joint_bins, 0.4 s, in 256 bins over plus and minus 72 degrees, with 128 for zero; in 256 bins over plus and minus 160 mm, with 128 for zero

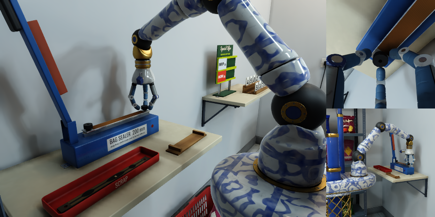R joints 2 33 -2 82 1 65 -11, 581 -27 961, 0 0 -100, 99 12 0, 37, tips 0 -26 147, 23 13 146, -23 14 147. Torso joints 492. Base. Camera -2 558 1194, 61 -74 -29, -77 -64 -1

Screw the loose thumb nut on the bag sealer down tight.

138 129 142 127 120 129 49 67 128 128 128 128 128 128 128 128 128 128 128 128 128
